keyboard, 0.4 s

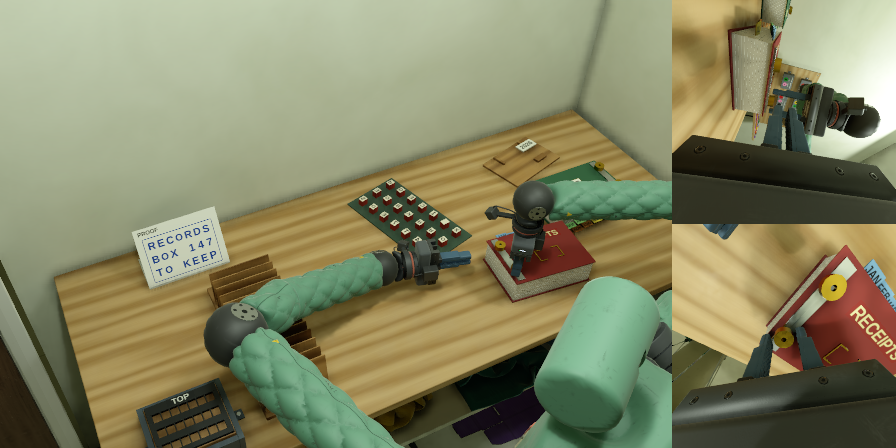R 425 1296 1187, 0 100 0, 29 0 96, 33. L 302 1286 1201, 99 0 16, 0 -100 1, 7. Base. Camera 1388, 0 70 72, 100 1 0

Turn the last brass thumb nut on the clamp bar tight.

R> d1 q45 L> z2
